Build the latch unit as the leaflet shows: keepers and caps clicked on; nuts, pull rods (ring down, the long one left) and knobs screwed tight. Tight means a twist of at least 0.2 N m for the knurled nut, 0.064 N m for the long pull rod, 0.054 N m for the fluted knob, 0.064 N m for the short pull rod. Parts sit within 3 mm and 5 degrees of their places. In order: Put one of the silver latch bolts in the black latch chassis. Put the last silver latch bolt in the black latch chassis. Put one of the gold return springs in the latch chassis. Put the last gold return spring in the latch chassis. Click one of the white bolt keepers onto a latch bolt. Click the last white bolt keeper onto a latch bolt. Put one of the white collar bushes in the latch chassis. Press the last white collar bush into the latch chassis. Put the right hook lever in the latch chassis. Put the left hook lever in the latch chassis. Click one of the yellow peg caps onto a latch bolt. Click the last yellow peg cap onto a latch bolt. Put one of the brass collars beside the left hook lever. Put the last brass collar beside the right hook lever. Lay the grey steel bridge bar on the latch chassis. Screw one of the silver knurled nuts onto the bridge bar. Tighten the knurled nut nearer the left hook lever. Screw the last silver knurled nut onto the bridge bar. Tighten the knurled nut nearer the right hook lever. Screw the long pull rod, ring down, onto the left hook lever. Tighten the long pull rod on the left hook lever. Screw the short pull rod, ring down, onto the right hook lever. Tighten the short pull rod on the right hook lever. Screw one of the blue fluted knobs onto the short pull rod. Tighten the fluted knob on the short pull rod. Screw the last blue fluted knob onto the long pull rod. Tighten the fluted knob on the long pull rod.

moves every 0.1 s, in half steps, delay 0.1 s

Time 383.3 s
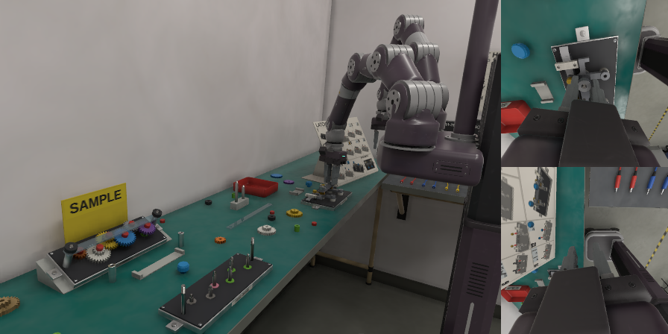C514 R642569639500600501594500466031e644448609 L581597593500600499554499416024e588487548

L502498499500608500500
L499498498502566499500
L499498498502524499500
hold
hold
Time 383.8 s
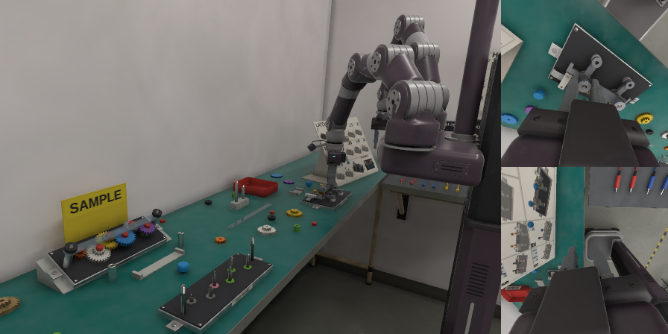C514 R642569639500600501594500466031e644448609 L581597593501600499485499401025e588487548

L499498498500512500500
L499498498500522500500
L500498500501516502500
hold
hold
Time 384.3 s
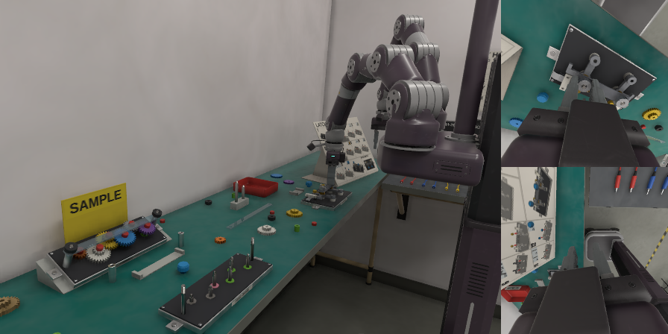C514 R642569639500600501594500466031e644448609 L581597593500600499475499403025e588488548

L502498499500502500515
L502498499500502500509
hold
hold
L500496496
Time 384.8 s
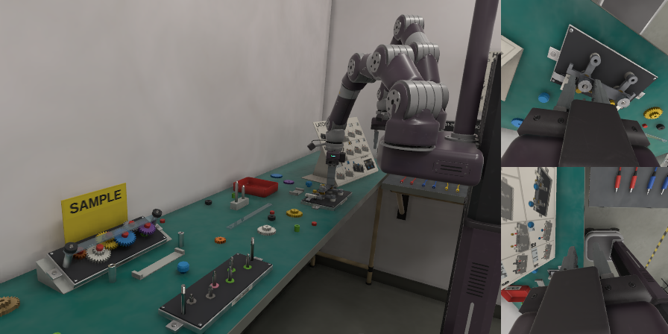C514 R642569639500600501594500466031e644448609 L581597594500600499474499403034e588488548

L500480496
L494462494500496500500
L461454480500482500500
L426456462500466500500
L406466454500458500500
